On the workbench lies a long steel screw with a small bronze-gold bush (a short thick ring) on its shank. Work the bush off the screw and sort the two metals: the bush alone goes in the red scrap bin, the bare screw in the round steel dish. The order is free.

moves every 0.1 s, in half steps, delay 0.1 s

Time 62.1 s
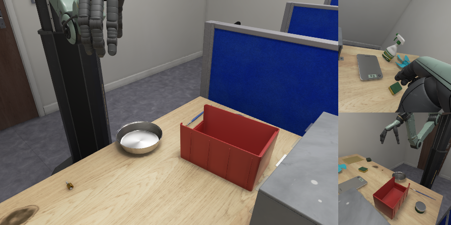C531 R469537390500600500502500400115t519487648i527625649m505626650r484626645e429546462

hold
Rm500498500
Ri497500500m500477498r500488501
Ri495500500m501448482r500451492
Ri493500499m502437455r502430465
Rm502456450r503442438
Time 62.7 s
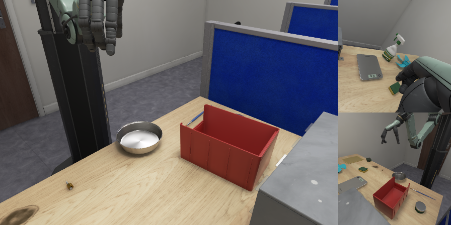C531 R469537390500600500502500400098t519487648i523624649m506583639r483589642e429546462

R500500500m502482466r503475446
Rr501496472
Rm500498492r500500492
Ri500501500m500499494
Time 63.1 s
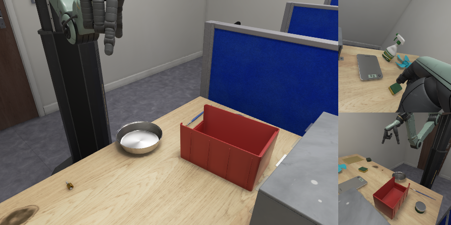C531 R469537390500600500502500400081t520487647i520621650m508553595r487549581e429546462

R496506499500502500500t500503501i500497500m500500496r500500499
R489516496500506500500t500507501i500493500
R479532490500512500500t500510501i500491500
R470550484500518500500t500511500i500491500
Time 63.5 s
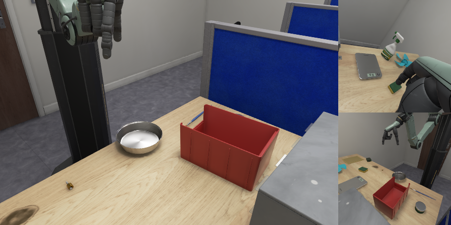C531 R468539390500600500499500400072t520492649i520615650m508553589r487548580e428547462

R463564479500522500500t500510500i500490500
R460568478500524500500t500510500i500490498
R458568478500526500500t500510500i500490492
R459568480500526500500t500510495i501490486
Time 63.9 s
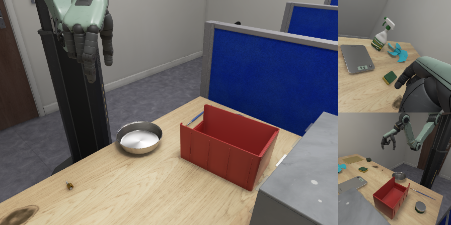C531 R460553385500600500481500402052t520506649i520601649m508553589r487548580e422554465

R461568480500524500500t501510488i502491484
R458570478498524500500t501509484i502491489
R458570478498526500500t501507486i501491495
R458568478500526500500t501508491i501491499
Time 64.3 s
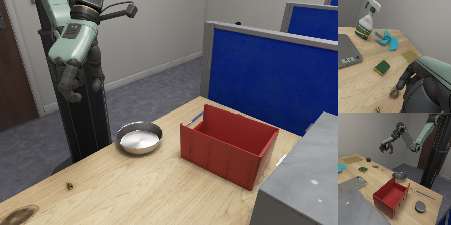C531 R451569381500600500463500407032t521519635i522588631m508553589r487548580e416559468

R461568480500526500500t501509496i501495500
R463570479500526500500t501510499i501496500
R463572481500526502500t500506500i500499500
R463572481498526502500t500501499i501493498m500500499r500500499
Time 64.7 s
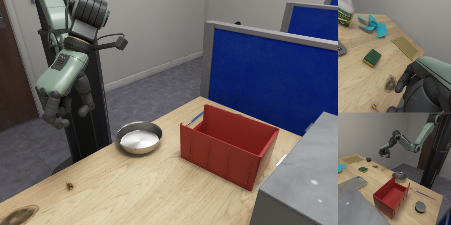C531 R442584376500600501445501417017t522530629i523580631m508553589r487548580e412562469

R468574484498526500500t500497500i500499500m500500501r501500500
R472574486498524500500t500501500i500501500m500500501r500500501
R475576487500518500500t500502499i500500499m500499500r499500500
R481578490500510500500t501508497i501493497m500500496r500500497
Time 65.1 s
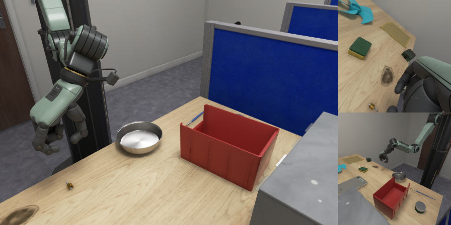C531 R435601372500600500430500428015t522531629i523579630m508552590r487548580e409563469

R486578493498506500500t500501500i500501500m500501500r500500499
R491576498498504498500m500500501r500500501
R496560499500504498500i499505502m500500502
R498542500500504500500
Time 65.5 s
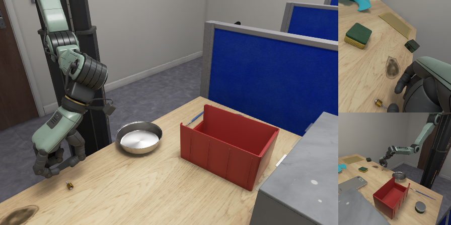C531 R432618371500600500427500432013t522533628i524579630m508552589r486548579e408564469

R500522500
hold
hold
hold
hold
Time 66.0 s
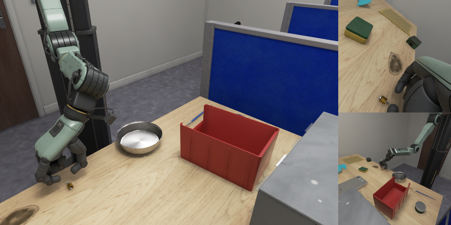C531 R432622371500600500426500433014t522533629i523580630m508552589r486548580e408564469

R503506495
R504514491
R506522489
R505526487
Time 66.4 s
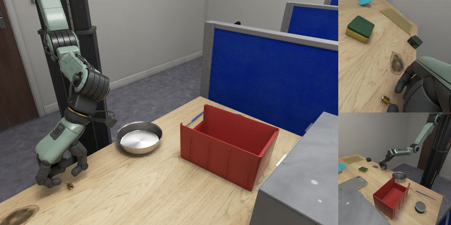C531 R433625370500600500426500433014t522533629i523580630m508552589r486548580e408563468

R502526491
R500524498
R500518500
R500512500
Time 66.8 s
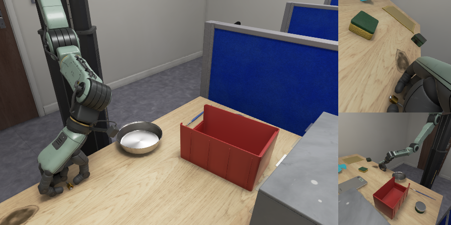C531 R433630368500600500426500433014t522533629i523579630m508552589r486548580e410561465

R500510500500498500500
hold
hold
Rt500503500i500498501
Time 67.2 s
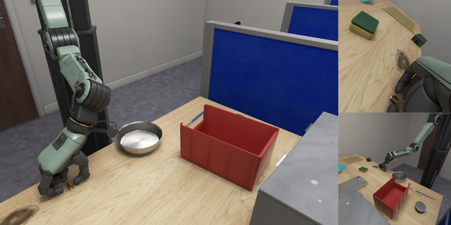C531 R433630368500600499426500433014t522533628i523579629m508552589r486548580e410561465

Rt500505500i500496501
hold
Ri500496501
Ri500497501
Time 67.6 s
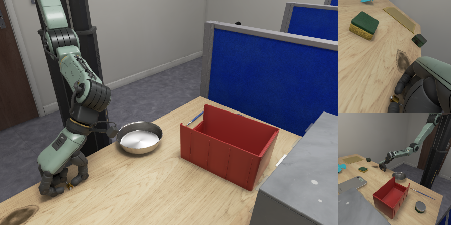C531 R433630368500600499426500433008t522537628i524576629m508552589r486548580e410561465

Ri500497501
Rt500502500i500497501
Rt500503500i500497501
Ri500497501
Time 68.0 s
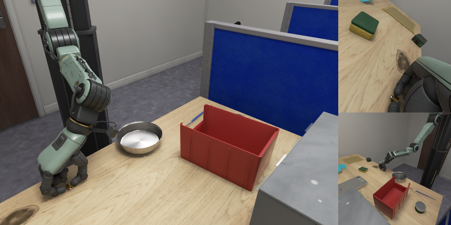C531 R433630368500600499426500433004t522539628i524572629m508552589r486548580e410561465

Rt500503500i500497501
Rt500503500i500497501
Rt500499500i500501501
Rt500500499i500499500m500500499r500500499
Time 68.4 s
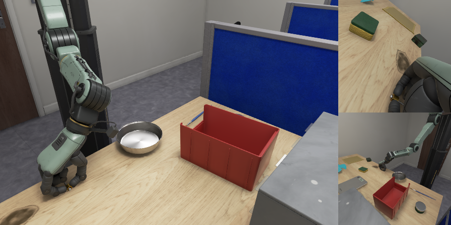C531 R433630368500600499426499433001t522541628i524570630m508552589r486548580e410561465

Rt500501499m500500496r500500496
R501506504500500498500i500498500
R501500504497500497500m500500496r500500496
R499490504494500493500m500500496r500500497
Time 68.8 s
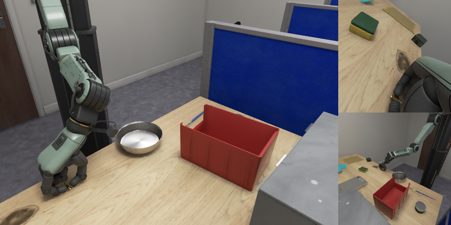C531 R433630368501600498426500433001t522541628i524570629m508552586r486549576e409561466

R498476502489500488500t500502500i500498500m500500496r500501497
R497458503487498486500m500500497r500501497
R497442503487492488500t500502500r500501498
R501432506490488490500i500498500m500500499
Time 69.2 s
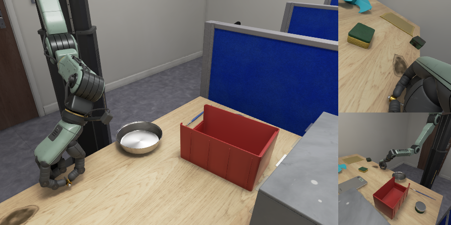C531 R433623368509599490427500431000t522542628i524569630m508553581r486550572e405567472

R511428512492484491500t500502499i500498499
R522438528495478495500
R539462549500470498500t501503500i501497499
R553484564500466500500
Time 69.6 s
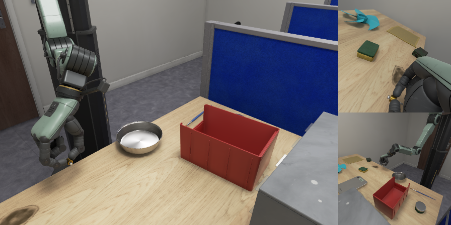C531 R437609372516598487438500421000t522542628i524569630m508553580r486550572e401572478

R559494573500466500500
R564500580502464500500t500503499
R564502580502464500500
R564504578500466500500
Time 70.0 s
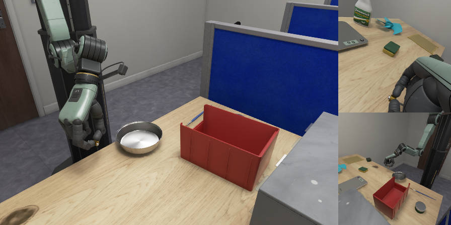C531 R451608389519598492461500408000t522543629i525568631m508553580r486550572e399577489

R564506578502466500500
R564512576502468502500
R560518571501472504500
R550520559501478506500
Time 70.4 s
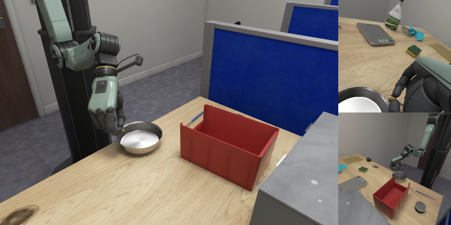C531 R466610408518598497487499401000t522543629i525569631m508553580r486550572e398580500

R535518539503484505500
R519512522503490503500
hold
hold
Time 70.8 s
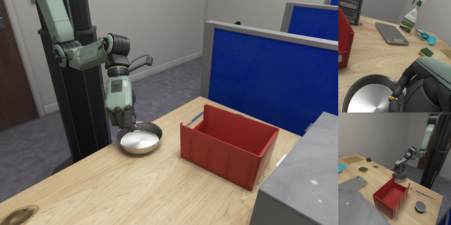C531 R471613414515599499496500400000t522543629i525569631m508553580r486550572e399581501

R500500500
hold
R500502500500500502500
R500508500499500506500
R502516500501500514500
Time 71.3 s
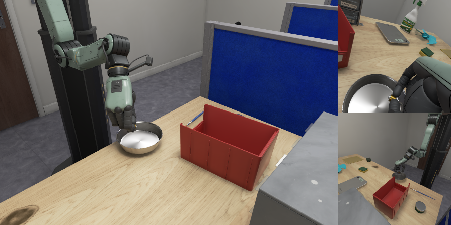C531 R471613414515599500496500400000t522543629i525569631m508553580r486550572e399581501

R504522501501500524500
R506522499500500531500
R504518501501500534500
R504510501501500534500
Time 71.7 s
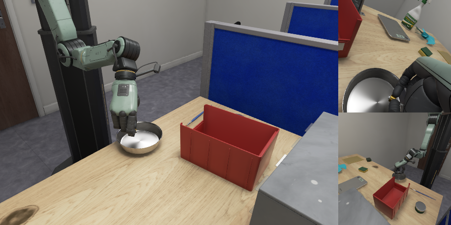C531 R471618414495600500496500400000t522543629i525569631m508553580r486550572e407577498

R504504499501500534500
R504502499501500534500
R506502501501500533500
R504500499501500533500
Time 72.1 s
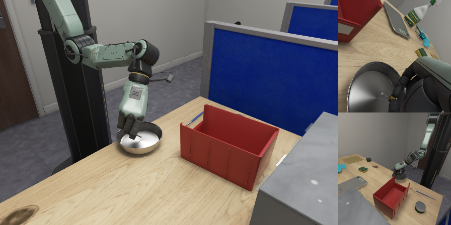C531 R471619414472596501495500400000t522543629i525569631m508553580r486550572e415573494

R502498500501500533500
R500494500501500524500
R498490500
R494488501
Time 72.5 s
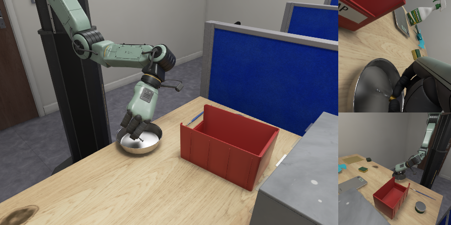C531 R471618414451587502495500400000t522543629i525569631m508553580r486550572e424568491

R494490501
R498494500
hold
hold
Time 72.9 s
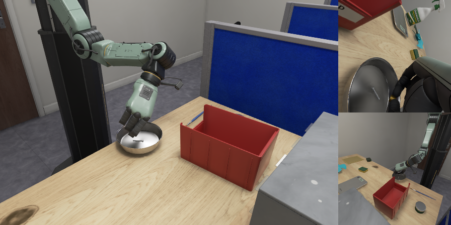C531 R470616415451587502495500400000t522543629i525569631m508553580r486550572e424568491

hold
hold
R498490500500498500500
R500480500502494498500
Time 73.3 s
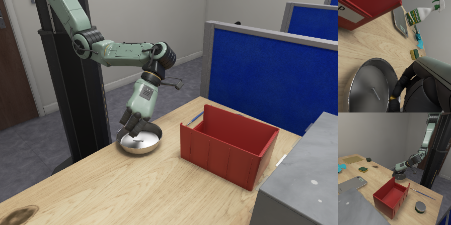C531 R470616415450587502496500400000t522543629i525569631m508553580r486550572e424568491

R510466500503492495500
R522456497503488493500
R535450492504480489500
R547450490507474486500
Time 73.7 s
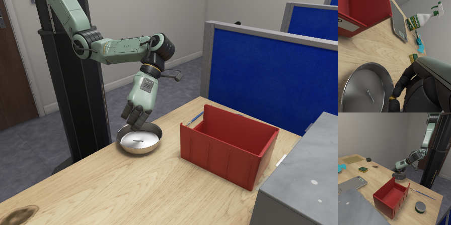C531 R472609414453588500502501400000t522543629i525569631m508553580r486550572e423568491

R559448487509472484500
R570448485509470484500
R580452483506470482500
R586460481506470482500
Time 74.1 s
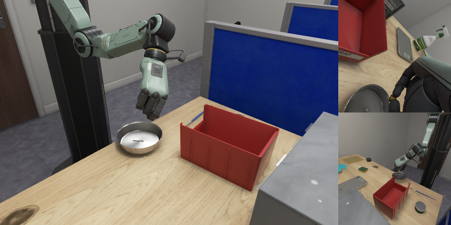C531 R486598411464593497524506403000t522543629i525569631m508553580r486550572e427565488

R584472482508470482500
R582482482508468482500
R584490482506468482500
R588494481506470480500
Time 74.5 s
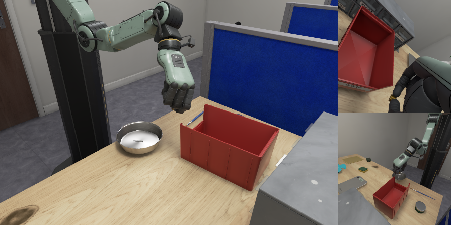C531 R507591407478597495549507413000t522543629i525569631m508553580r486550572e435555480

R588498479508470480500
R584502480508470482500
R576502482506470482500
R568502485506472482500
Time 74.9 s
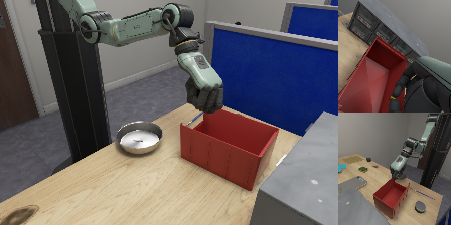C531 R527591402491600498569504428000t522543629i525569631m508553580r486550572e441544473

R557504488505482487500
R548504487502492491500
R541506491
R531506493499498496500
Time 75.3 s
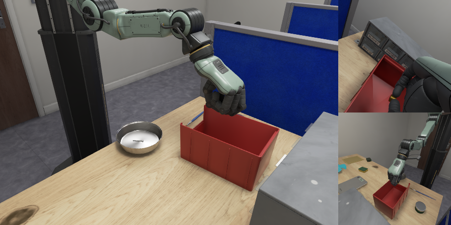C531 R540591400499600500577501437000t522543629i525569631m508553580r486550572e447531467

R516504497
R504502499
hold
hold
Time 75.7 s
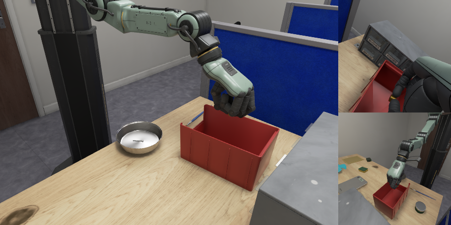C531 R543592399500600500578500437000t522543629i525569631m508553580r486550572e449528467

R500502500
R500508500e500506498
R500520500e500520498
R498534500e500534498
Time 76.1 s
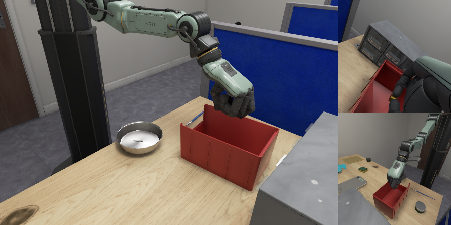C531 R543593399500600500578500437000t522543629i525569631m508553580r486550572e449528467

R500544498e500536498
R500548498e502536498
R500544500e500536498
R500536500e500538500
